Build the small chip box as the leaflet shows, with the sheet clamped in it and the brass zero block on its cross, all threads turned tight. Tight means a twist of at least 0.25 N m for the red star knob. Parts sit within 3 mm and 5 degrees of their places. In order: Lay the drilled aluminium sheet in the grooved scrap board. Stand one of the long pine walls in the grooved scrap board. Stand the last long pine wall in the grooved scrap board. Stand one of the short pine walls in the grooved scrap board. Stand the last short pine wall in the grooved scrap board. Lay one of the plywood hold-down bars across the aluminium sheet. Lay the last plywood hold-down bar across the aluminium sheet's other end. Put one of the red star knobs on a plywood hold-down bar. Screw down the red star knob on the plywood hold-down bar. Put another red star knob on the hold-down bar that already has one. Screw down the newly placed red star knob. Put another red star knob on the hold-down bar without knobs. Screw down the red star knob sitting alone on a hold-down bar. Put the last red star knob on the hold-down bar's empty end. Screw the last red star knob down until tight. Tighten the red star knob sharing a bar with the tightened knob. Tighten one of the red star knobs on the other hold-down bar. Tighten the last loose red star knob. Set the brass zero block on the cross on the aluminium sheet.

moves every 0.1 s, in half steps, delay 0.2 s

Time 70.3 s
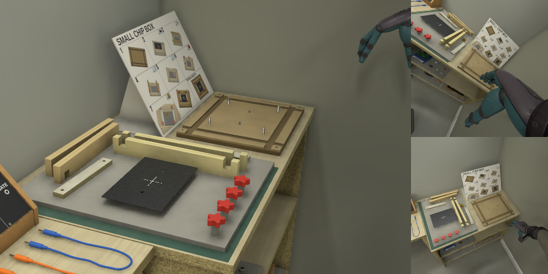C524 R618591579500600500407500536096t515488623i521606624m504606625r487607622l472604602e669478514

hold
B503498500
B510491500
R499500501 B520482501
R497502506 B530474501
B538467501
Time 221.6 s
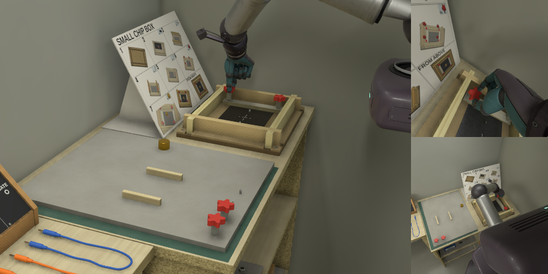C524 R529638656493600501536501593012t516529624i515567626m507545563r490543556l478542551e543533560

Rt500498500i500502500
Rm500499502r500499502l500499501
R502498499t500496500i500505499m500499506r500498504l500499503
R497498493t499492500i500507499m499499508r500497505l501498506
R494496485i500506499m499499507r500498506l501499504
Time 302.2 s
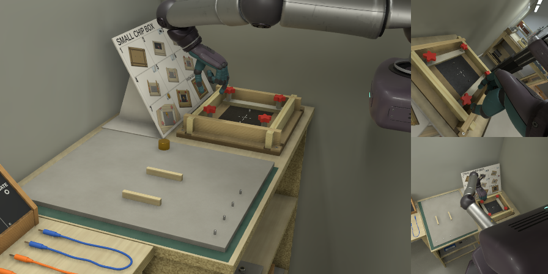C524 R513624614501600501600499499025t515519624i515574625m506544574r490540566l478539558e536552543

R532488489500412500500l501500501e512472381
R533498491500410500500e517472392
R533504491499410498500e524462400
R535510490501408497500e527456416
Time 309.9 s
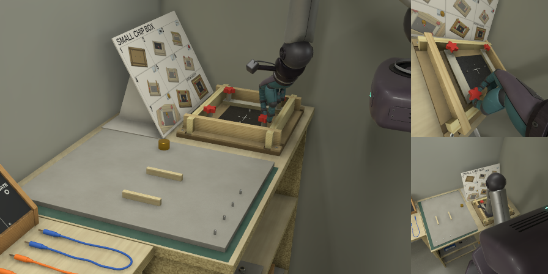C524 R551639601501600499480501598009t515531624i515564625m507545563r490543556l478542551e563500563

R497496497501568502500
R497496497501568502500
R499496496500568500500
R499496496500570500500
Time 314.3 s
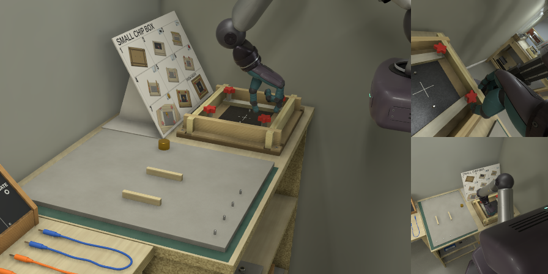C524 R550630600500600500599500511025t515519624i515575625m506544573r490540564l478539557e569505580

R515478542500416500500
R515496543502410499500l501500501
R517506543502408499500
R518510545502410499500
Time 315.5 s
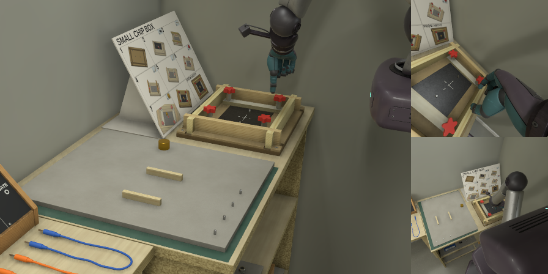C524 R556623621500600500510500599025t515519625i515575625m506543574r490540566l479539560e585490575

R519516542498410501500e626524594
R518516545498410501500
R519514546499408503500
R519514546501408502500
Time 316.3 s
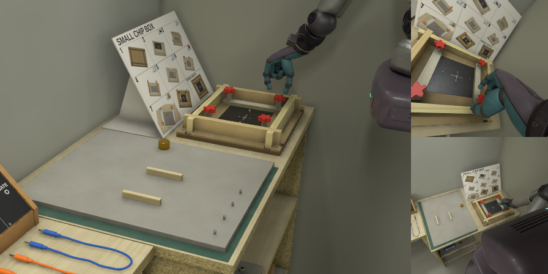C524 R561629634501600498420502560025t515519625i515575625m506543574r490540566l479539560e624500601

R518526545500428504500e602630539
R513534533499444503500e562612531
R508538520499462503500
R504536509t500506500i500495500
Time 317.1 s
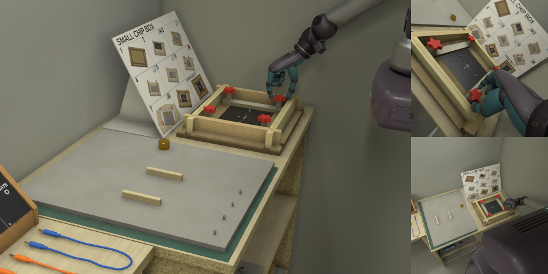C524 R565638645500600499400500500020t515523625i515572625m506543574r490540566l479539560e652532613

Ri500499500
Rt501509498i501490498m500500499r500500499l500500499
Rt502520493i503479493m500500497r500500497l500500497
Rt503526490i504473490
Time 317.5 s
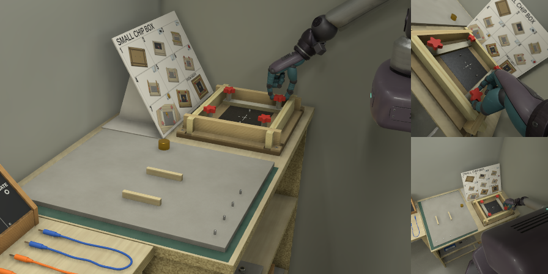C524 R565639644500600499400500500015t515526625i515569626m506543574r490540566l479539560e652533613

R500498496500498500500t502519493i503480493m500500497r500500497
Rt503521493i504478493m500500497r500500497l501501498
Rt503523492i504476491m500500497l501501498
Rt504527490i505473489m500500497r500500497l501501498
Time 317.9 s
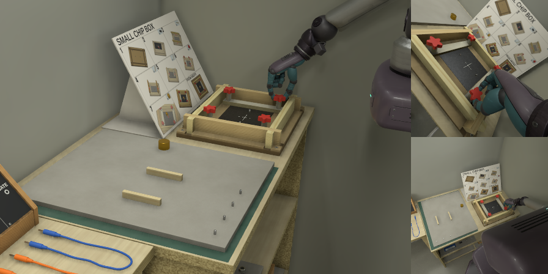C524 R565639645500600499400500500010t514530623i515566625m506543571r490540563l479539557e652533613

Rt504528489i505472488m500500497r500500497l500500498
Rt505530488i506470488m500500497l500500498
R500498494500500500500i505470487m500500497r500501497l500500498
hold
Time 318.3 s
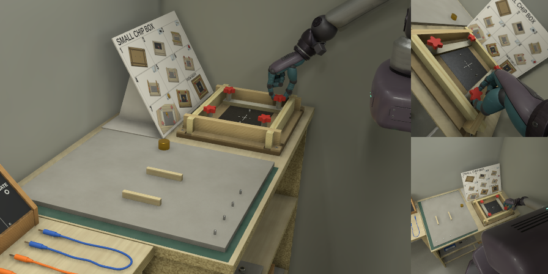C524 R565639645500600499400500500009t514530624i516565625m506544567r490540560l479540554e652533613

Rm500501498l500501498
R500496496500502500500
R500496496500524500500m500501498r499501499
R502498495500552500500
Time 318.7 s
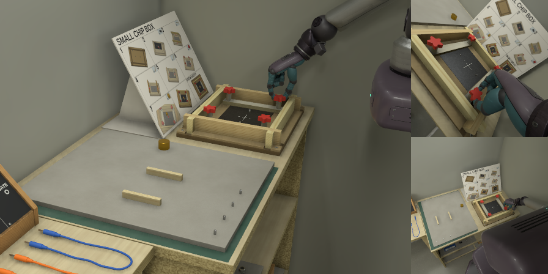C524 R565639645500600499400500500009t513530624i515564625m506544564r491541557l479541552e652533613

R502498495500574500500
R503496492500586500500
R503496492500592500500
R503496492502594499500
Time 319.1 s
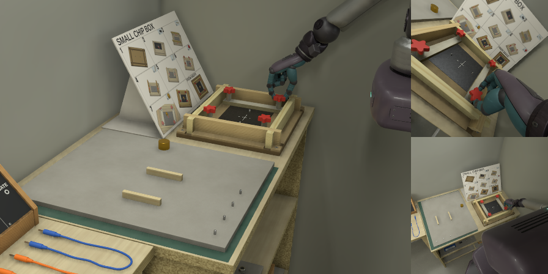C524 R565639645500600499404500527009t513530624i515564625m506545562r490542556l478541551e649526612

R504496494502594499500t509530488r500501499
R504496494502594499500e338436462
R504494494502594499500
R503494492502594499500
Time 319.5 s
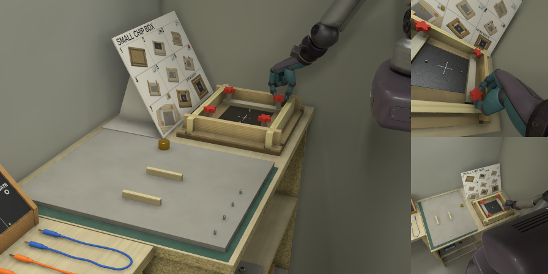C524 R566639644499600499429501571009t512530624i515564625m506545562r490542556l478541551e628511608

R501494493502594499500
R501494491502594499500e354484438
R499494492502588499500e372494439
R500494494502580499500e397500447
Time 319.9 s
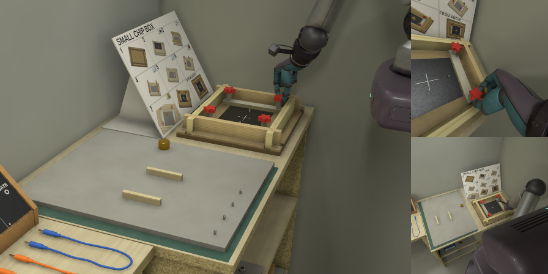C524 R567639644499600499474501597009t514531624i515564625m506545562r490543556l478541551e603505601

R498494494502574499500
R498494494502570499500
R496494495502570499500
R496494495500568500500
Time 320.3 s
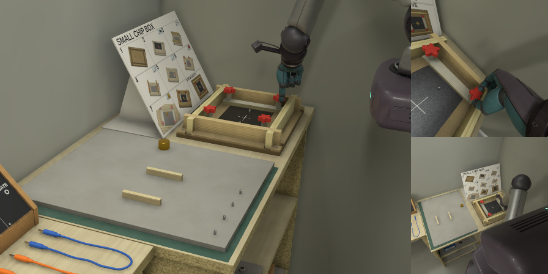C524 R567639643499600500518500598009t515530624i515564625m506545562r490543556l478541551e586504593

R496494495500568500500
R496494495500568500500
R496494495500568500500
R496494495500570500500
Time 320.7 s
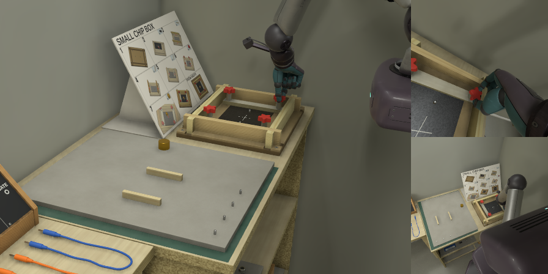C524 R566639642500600500553500585009t514530624i515564625m506545562r490543556l478541551e580507592

R496494495501570502500
R496494495501570502500
R496494495500568500500
R497494497500568500500
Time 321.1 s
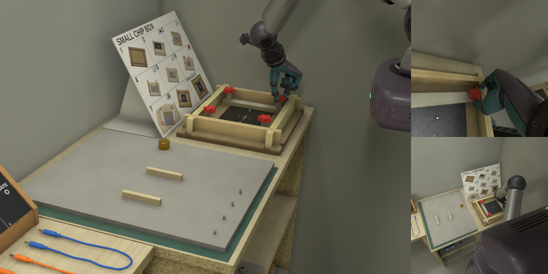C524 R566639642500600501581500558009t514531624i515564625m506545562r490543556l478541551e580511594

R497494497500568500500
R497494497500570500500
R497494497500570500500
R496494495500568500500
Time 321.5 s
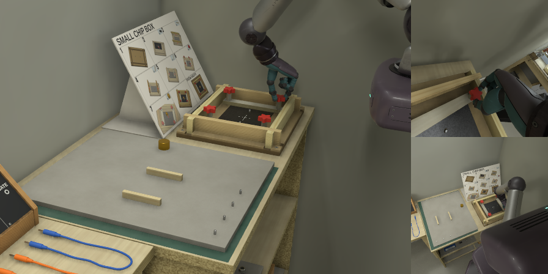C524 R565639642500600501597500524009t513531624i515564625m506545562r490543556l478541551e580516598

R496494495501566502500
R496494495501566502500e521534530
R498494494500550500500t510530487i505471488l500501500
R498494494498530501500
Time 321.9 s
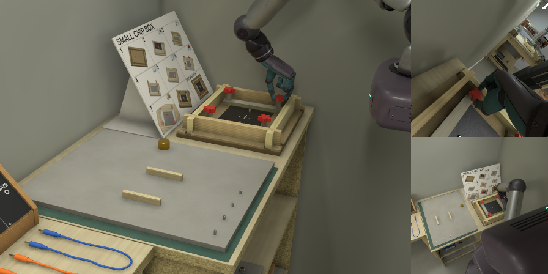C524 R565639642500600501599500487009t512531624i515564625m506545562r490543556l478541551e580522602

hold
hold
Rt511529488i502470487
hold
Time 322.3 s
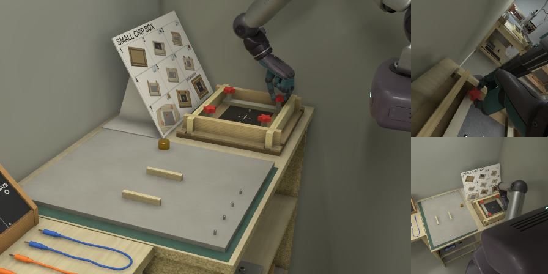C524 R565639642501600500596500471008t512532623i519565625m506545562r490543556l478542551e583525605

R501498497500500500500
hold
R500498494t513530487i505472488
hold
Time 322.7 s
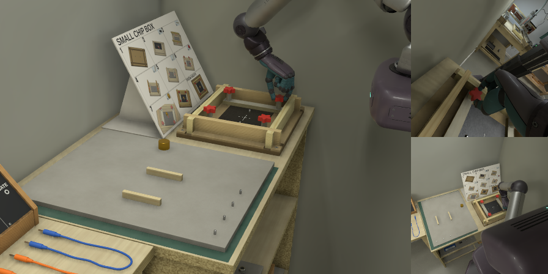C524 R565639642501600500596499471009t512531624i515564625m506545562r490543556l478542551e583525605

Rt510522493i503480493
Rt502506498i500494498
Rt499499500i499501500
Rt499497500i499503500
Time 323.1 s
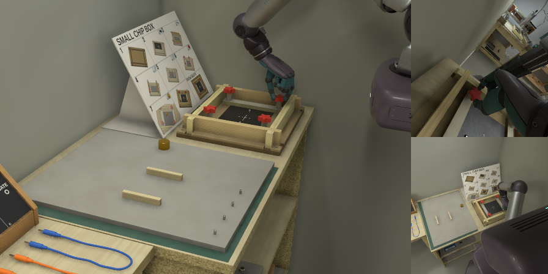C524 R565639642501600500596499471009t513531624i517565625m506545562r490543556l478542551e583525605

Rt500494500i499504500m500500501r500500501
Rt502490500i499507500m500499505r500499502l500500503
Rt502493501i498507500m500498507r500498506l501498505
Ri499503500m500498508r500499504l501497506
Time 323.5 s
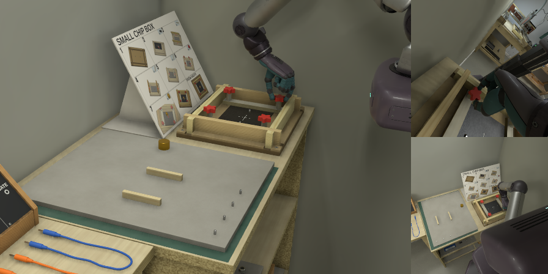C524 R565639642501600500595499470016t512526624i516570625m506545563r490543556l478542551e583525605

Rt501500500i499502500m500500506l500498503
Rt501501500i500498500m500501505r500498503l500500502
Rm500500502r500498504l500500502
Rt501500500i501498500m500500502
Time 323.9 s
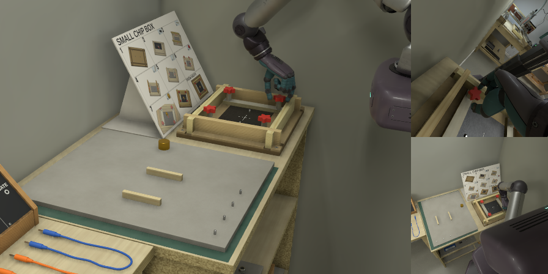C524 R564639641501600500595499470023t514521624i514574625m506543572r490541561l478540557e583525605

Rr500500502
Rm500501501r500501501l501500501
Rt500501500i500498500r500501501
Rt500504499i500496499
Rt501513497i501487497m500500497r500501498l500500499
R501492497t501513497i501487497r500500497l500500497
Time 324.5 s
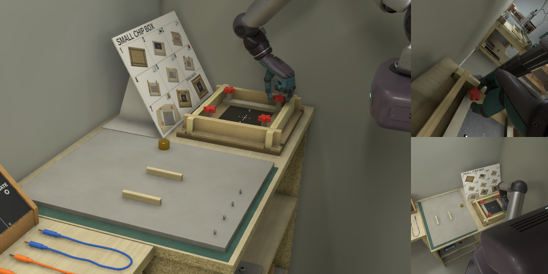C524 R565639642501600500595499470021t515522624i515572625m506544574r490540565l479540559e583525605

R501480497t500497501i500503501m500500501r500500501l500499501e512490502
R499468498503502501500t500493502i499505502m500500502l500500501e518482501
R500462500t500492502i499505501r500500502e522480502
R502468499500482500500t500496500r500500501l500500501e516476496
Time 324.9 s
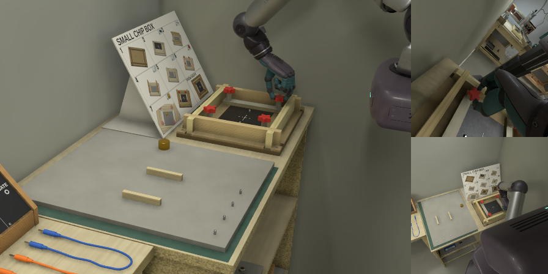C524 R565638641501600500595499470015t515527623i515569625m507543573r490540565l479539558e583525605

R503480497500452500500t501500500i500500499
R503488497500426500500t500501500i500499500
R505494496500412500500t500501500
R505496496500408500500
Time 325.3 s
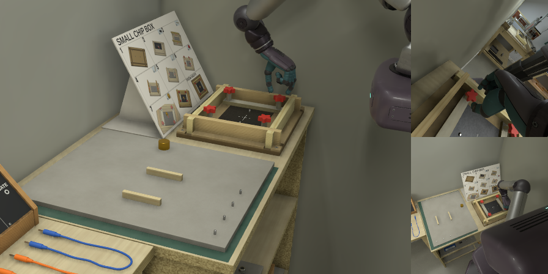C524 R565633642500600501599500484021t515521624i515572625m507544574r490540566l478539560e586521605

R506498498500406500500
R506498498500406500500
R504498499500406500500
R504498500500406500500
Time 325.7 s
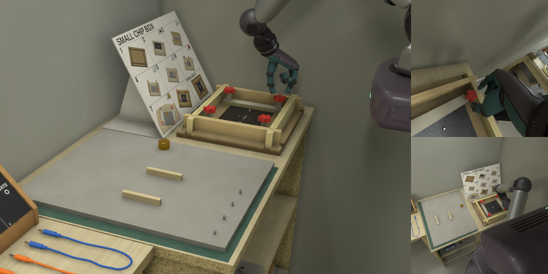C524 R565633642499600500594500534020t515522624i515572626m507543574r490540566l478539560e587513600

R504498500502406499500e508458473
R504498500502406499500e504460468
R504498499500406500500
R504498500500406500500
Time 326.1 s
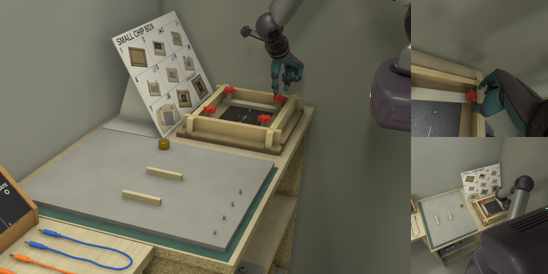C524 R566633642499600501563500577020t515522624i515572626m507543574r490540566l478539560e589506596

R504498500500406500500
R504500500500406500500e549484510
R502500499499406498500
R502500499499406498500e603502542
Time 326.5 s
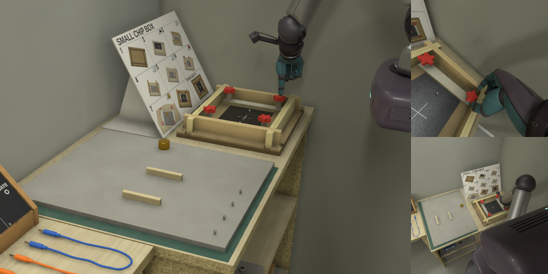C524 R566633643499600501515500599020t515522624i515572626m507543574r490540566l478539560e591500593

R501498502500406500500
R501498502501406502500
R500498504501406502500
R501498504501424502500
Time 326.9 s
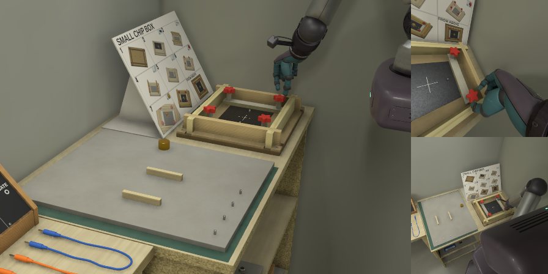C524 R566633643500600499463501593020t515522624i515572626m507543574r490540566l478539560e605500598

R502498506501452502500
R501502504
R498510501500494500500
R500516500
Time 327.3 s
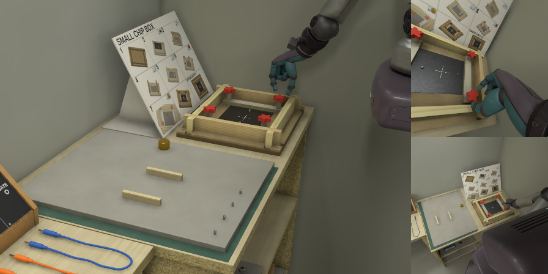C524 R566633644500600499430501572020t515522624i515572626m507543574r490540566l478539560e624504604

R499520498
R502520499
R501518497t500501500i500497500
R502512499t500505500i500493500
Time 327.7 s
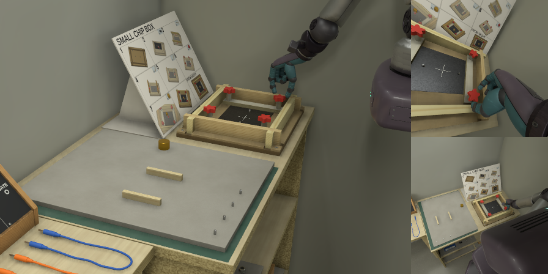C524 R566636644501600499429501571020t515522624i515572626m507543574r490540566l478539560e625507606

hold
R501502497t500505500i500499500
Rt500505500
Rt501507498i502489497r500500499l500500499
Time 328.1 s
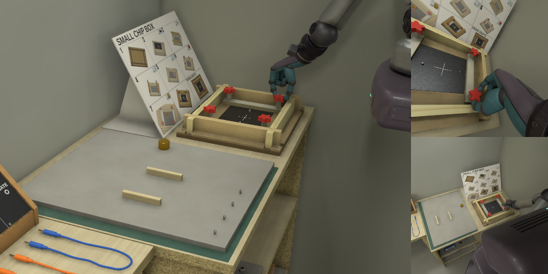C524 R566638644500600499430501571015t515526625i514568626m507543574r490540566l478539560e625509607

Rt502518495i504476493m500500497r500500497l501500497
Rt503528489i506466486
Rt503530488i506466486m500500497r500500497
Rt505529488m500500497r500500497l501500497
Rm500500497r500500497
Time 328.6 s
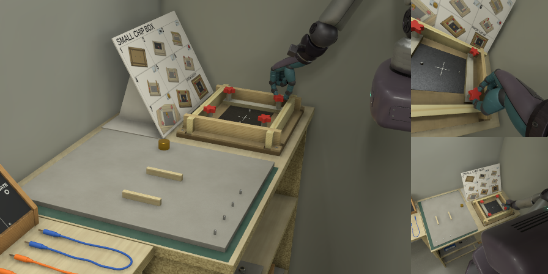C524 R566638644500600499430501571009t514530624i515564625m507544571r490540564l479539557e625509607

Rm500500497r500500497
Rm500500497r500500497l500500498
hold
Rm500500497r500501497l500501498
R500498494500504500500
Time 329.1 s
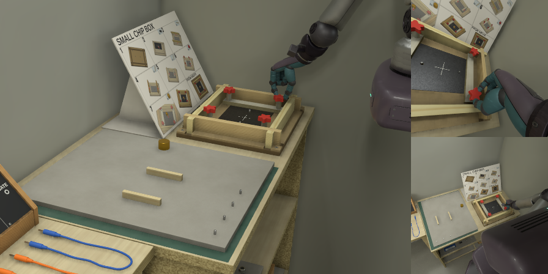C524 R566638644500600499430501571008t514531624i515564625m507544567r491540559l479539554e625509607

R500498494500522500500
R500498494500542500500m500501498r499501499l500501499
R500498494500558500500e414476479
R501498493500566500500
R503498492500568500500t509527489r500502499l500501499
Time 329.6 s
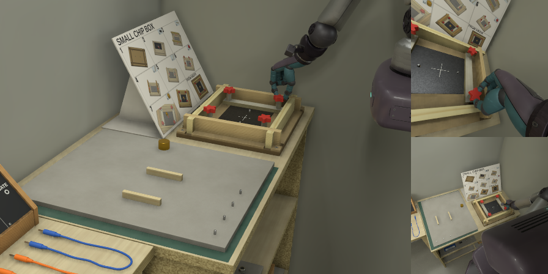C524 R566638644500600499437501577008t513532623i515564625m507544564r490541557l479540552e621508606

R505498491500568500500
R505496491500570500500t516527489
R507496491499568498500
R507498491499556498500t520527489i504470486
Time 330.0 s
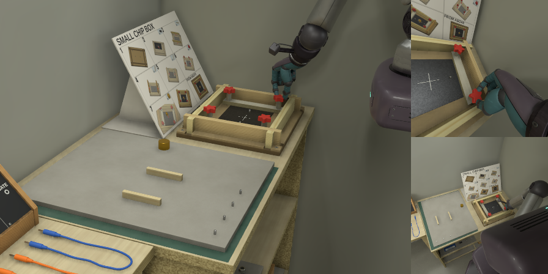C524 R565638644499600499468500595006t505533622i517563625m507545563r490542556l478542551e606505602

R504498490499542498500
R504498490500532500500t522527489
R503498497500498500500
Rt524527488
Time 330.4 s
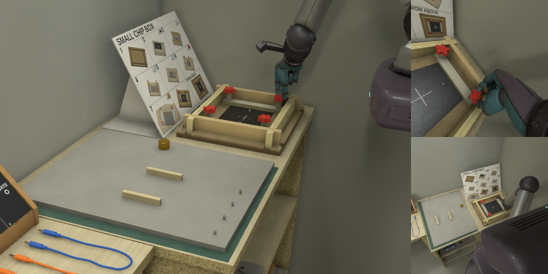C524 R566638644499600499498501600005t504534622i517563625m507545563r490543556l478542551e594504597

R503498497500488500500
R501498497
Rt523529487
Rt517524491i503475489
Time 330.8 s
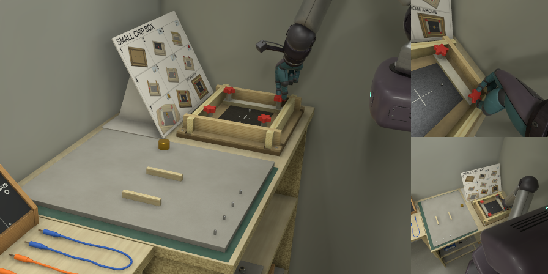C524 R566638644499600499496501600006t506532622i517563625m507545563r490543556l478542551e594504597

Rt508509498i500490497
Rt500499500i500501500
Rt500497500i500503500
Rt501495500i500505500
Rt507490502i499508500m500499504r500498503l500499501
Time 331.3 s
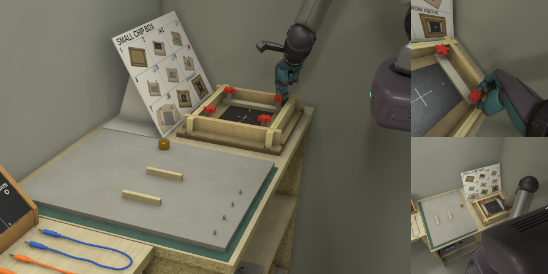C524 R566638644499600499496501600008t504531622i517565626m507545563r490543556l478542551e594504597

Rt511489502i498508500m500500506r500498506l501498505
Rt512491502i498506500m500500506r500498506l500498504
R501496497t511492501m499500506r500500503l501498504
R501480497t503498500m499499505r500500502l500499504
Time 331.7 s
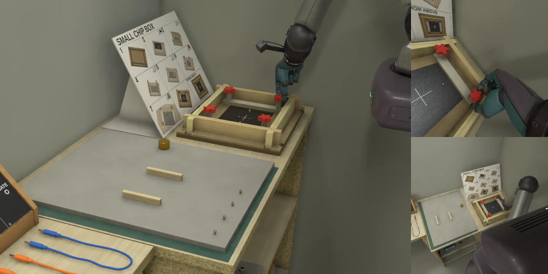C524 R566638643499600499497501600022t512521624i516573626m507544568r490541560l479540554e594504597

R502458499t498501500m500499504r500500502e507468475
R500424500500498500500m500500502e510444451
R498400501500494500500i500499500m500500501r500500502l500500502
R479404506500474500500r500500502
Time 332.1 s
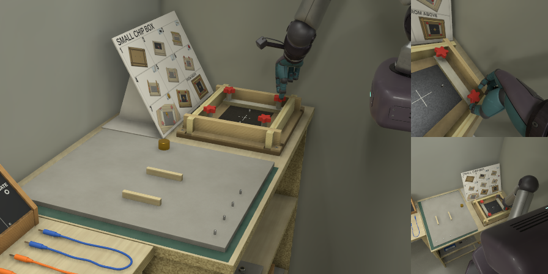C524 R566634644499600499497501600026t516518624i515575626m506543573r490540563l478539558e594502596

R456426513500450500500r500500502
R439466520500432500500
R432496525500422500500
R432516525500418500500
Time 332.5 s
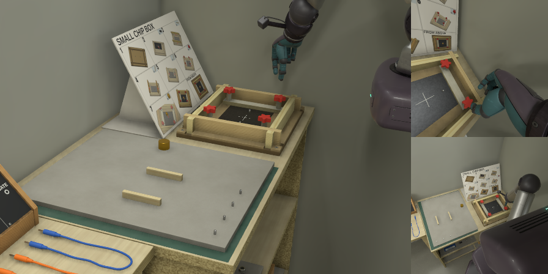C524 R561621645499600499480501598025t515519624i515574626m506543574r490540566l478539560e597492586

R431524528500416500500
R431526528503416501500
R430528528501416502500
R431528526501418502500
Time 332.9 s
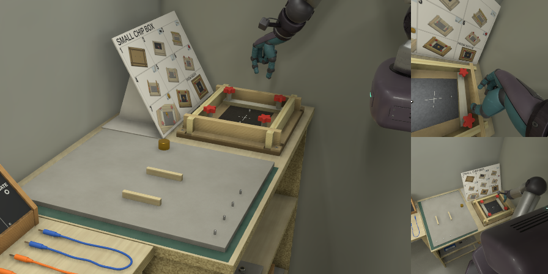C524 R550623649501600499439501579025t515519624i515574626m506543574r490540566l478539560e603496594

R431528526501418502500
R432530525501418502500e502590558
R435532526501422502500e489596552
R444538521501432502500e479594543
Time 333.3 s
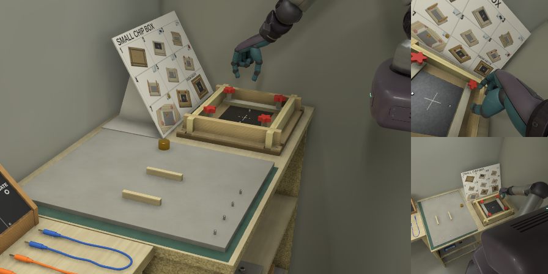C524 R538627654501600499410501543025t515519624i515574626m506543574r490540566l478539560e609508606

R455544516501446502500
R473546509501464502500
R484542504t500505500i500495500
R493528499i500494500
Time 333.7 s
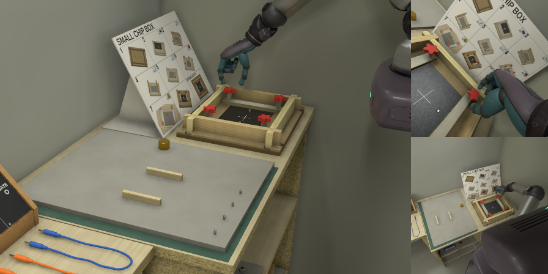C524 R529634658501600500400501507025t515519624i515574626m506543574r490540566l478539560e606523613

Rt500505500i500494500
Rt500504500i500494500
R501500497500500500500t500499500i500494500
Rt500503499i500495499
